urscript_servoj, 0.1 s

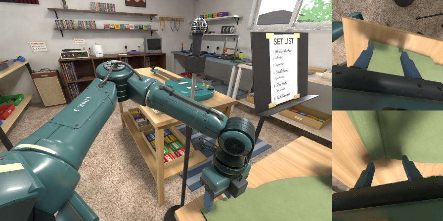R joints 97 22 -108 40 -63 75 -48, 660 -213 832, 11 23 -97, -89 46 1, 62. L joints 106 28 -107 116 99 -76 147, 370 71 818, 0 0 -100, 89 -46 0, 62. Torso joints 249. Base. Head 35 28. Camera 104 52 1205, 72 51 -47, 57 -82 0
servoj([1.6922, 0.3833, -1.8888, 0.7014, -1.0940, 1.3100, -0.8360]) # right
rq_move(112) # right
servoj([1.8586, 0.4897, -1.8729, 2.0222, 1.7362, -1.3198, 2.5681]) # left
rq_move(112) # left
set_torso([0.249])
set_base([0.000, 0.000, 0.0000])
set_head([0.6122, 0.4898])

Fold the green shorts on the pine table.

servoj([1.6782, 0.3763, -1.8970, 0.6952, -1.1055, 1.2999, -0.8362]) # right
servoj([1.8395, 0.4865, -1.8865, 2.0227, 1.7103, -1.3031, 2.5756]) # left
